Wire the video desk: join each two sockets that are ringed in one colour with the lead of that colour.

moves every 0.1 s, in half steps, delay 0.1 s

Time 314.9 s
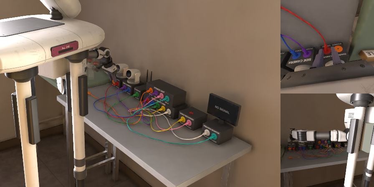C524 R465711770526593527429500570026e397655681

R439476477500446500500e447464476
R439488475498444500500e453470477
R443494472498444500500
R444496468500444500500
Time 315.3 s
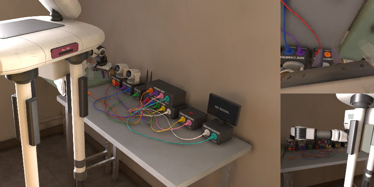C524 R451706764512593536405500532026e383646675

R443508462500442500500
R445510462500442500500e470484479
R447512462498444500500e476484483
R449518461498444500500e480494486
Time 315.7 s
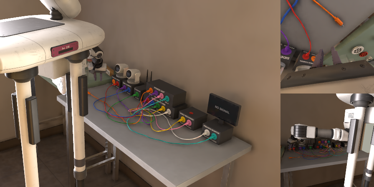C524 R440707756498593538400500495026e377644671

R454526463500444500500e485502490
R460532468500448500500e491508495
R467534475500454500500e498512498
R476530481500462500500
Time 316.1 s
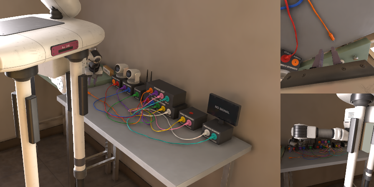C524 R431713749484593534410501457026e373644669

R480526484498470500500
R487516489500478500500
R491512491500486500500
hold
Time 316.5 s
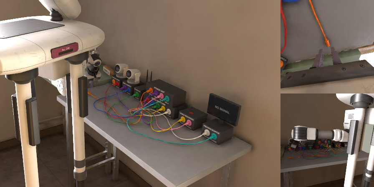C524 R427718746477593530421501438026e373647669

R500502498500498500500
hold
hold
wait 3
R500508500
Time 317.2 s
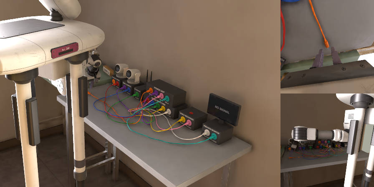C524 R427718746477593530422501438026e373648669

R500516500500498502500
R502528500
R502534500500498500500
R500528500
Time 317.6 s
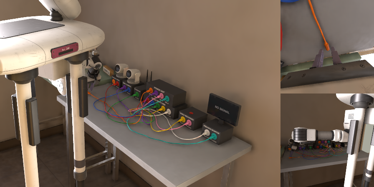C524 R427723746476592530422500437026e374649669

R500516500
R500506500
hold
R500500500500500500474
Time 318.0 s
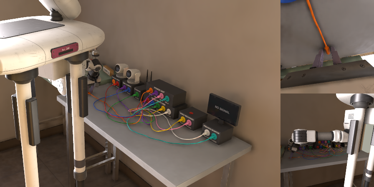C524 R427726745476593529423500437026e374652669

hold
hold
hold
hold
hold
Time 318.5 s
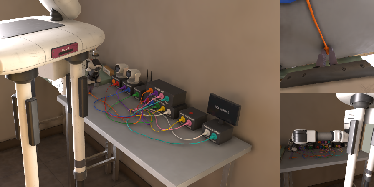C524 R427726746476593529423500437012e374652669

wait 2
R500490500500508500500
R500476502500520500500
R504462504500532500500e485470488
R509456507500540500500
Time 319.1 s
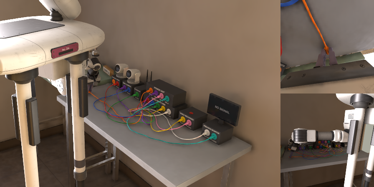C524 R427723746479592532417500445012e373651668

R514456517500546500500
R523460528500552500500
R530468539500554500500
R537478546500554498500e515496512
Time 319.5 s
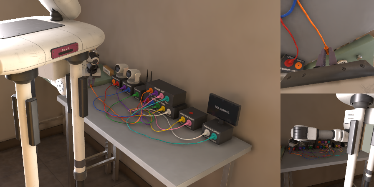C524 R431713750491592537402500478012e370646666

R544484551500554498500
R546486553502554500500
R546490551502554500500
R544492549502554500500
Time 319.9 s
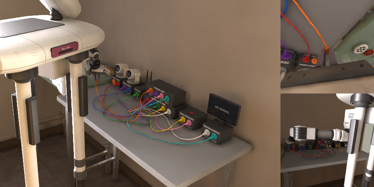C524 R440710761507592537402500518012e375647670

R541502546502556500500e539520526
R541514542502556500500e545524527
R538526534502552500500e545532523
R535536526500546500500e545536521
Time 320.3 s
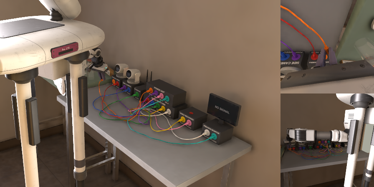C524 R449712771522592532417500556012e384651676

R533534525502538500500e547530521
R533530523502532500500
R527514521502520500500
R520508516500508500500
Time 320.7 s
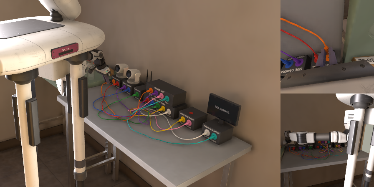C524 R457719776530592525435500576012e395658680

R513502511
hold
R502500502
hold
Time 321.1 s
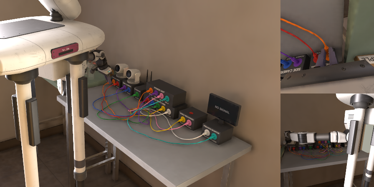C524 R459719778530592525436500577012e400659682

hold
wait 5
R504500504
R509500505
R511500505
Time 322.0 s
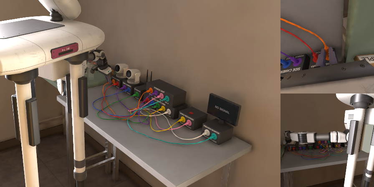C524 R459719778530592525436500577012e400659682

R509500507
R509498507
R509500507
R511500509
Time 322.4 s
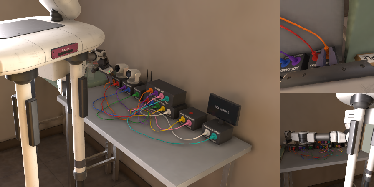C524 R461719779530592524436500577012e403660683

R513500511
R513500511502500500500
R513500513
R516500514
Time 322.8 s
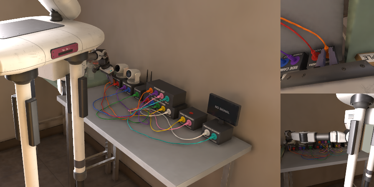C524 R462719780529593523436500577012e407659684

R520500516
R518500516
R513500511
R509500507
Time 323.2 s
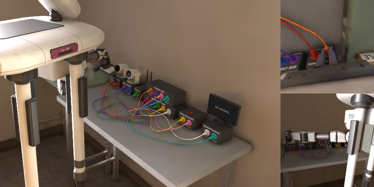C524 R463719781529593523436501577012e410659685

R505500506
R502500502
R502500502
R502500502
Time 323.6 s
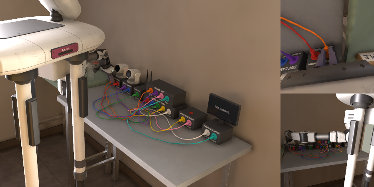C524 R463719781529593524436500577012e408660684

hold
hold
R502500502502500498514
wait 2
R500500500500500500500
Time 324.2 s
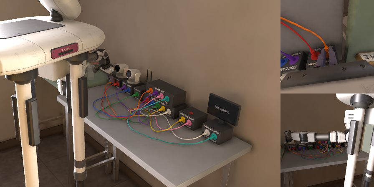C524 R463719781530592525436500577014e407660684

hold
hold
hold
hold
R495484494e486486498
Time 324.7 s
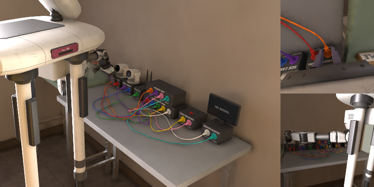C524 R463719781530592525436500577026e407660684

R489468487e469476493
R479452470
R473446453
R469444435
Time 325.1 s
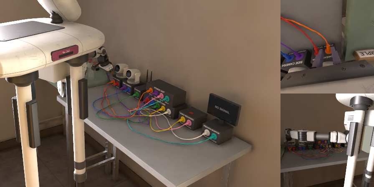C524 R460711776530592525436500577026e400656683

R467446423
R464450415
R464452413e418468451
R464454413e426466448
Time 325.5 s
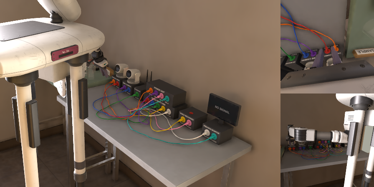C524 R453700760530592525436499577026e382650674

R466454415e432470447
R469460419e442480448
R472460429e451476453
R475472440e461486460
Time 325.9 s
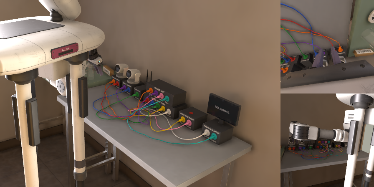C524 R445690740530592525436499577026e364642660

R483472456500502500540e470484469
R486484467498500500540e481494478
R492488481498500500540e488494485
R497496490498500500540
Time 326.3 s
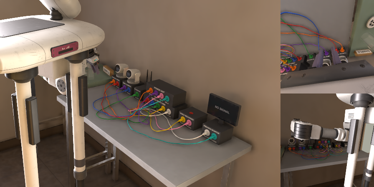C524 R442686733530592525436500577028e360640655

R500496498500500500534
hold
hold
hold
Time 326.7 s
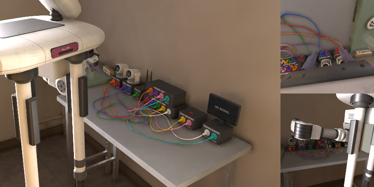C524 R442685732530592525436500577070e359640655

hold
hold
hold
hold
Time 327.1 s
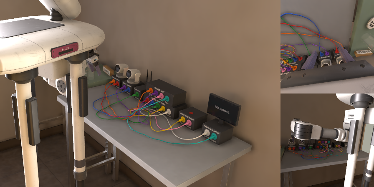C524 R442685732530592525436500577070e359640655

hold
hold
hold
hold
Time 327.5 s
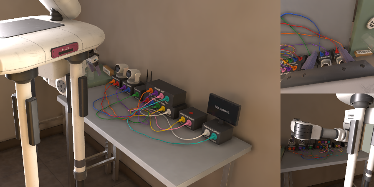C524 R442685733530592525436500577070e359640655

done
